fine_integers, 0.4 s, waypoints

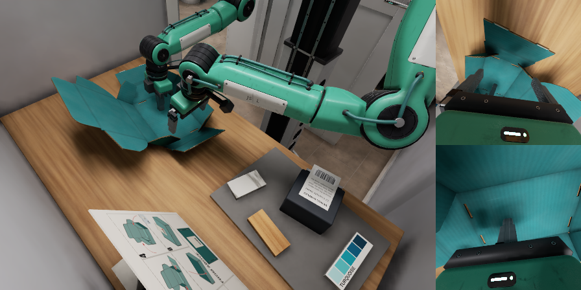R 403 -239 15, 10 7 -99, 11 99 8, 0. L 431 -46 132, -2 -27 -96, 99 10 -5, 110. Base. Camera 736 354 642, -46 -42 -78, -72 69 6
40304,-23946,1537,1794,30424,1151,0,43124,-4588,13170,19719,22024,-3251,10953,0,0,0

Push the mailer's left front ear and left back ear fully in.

40260,-23932,317,1809,30380,1191,0,43215,-5083,12512,22090,19700,-2968,10953,-15,9,-2
